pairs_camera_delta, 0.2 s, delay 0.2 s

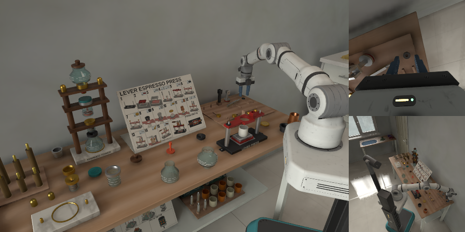R 460 -146 1690, 3 88 47, 95 -16 25, 41. Base. Camera 717, -2 -88 -47

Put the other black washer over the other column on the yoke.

position x=+0 y=+19 z=+10 rotation rx=+0.0 ry=-0.4 rz=-0.2
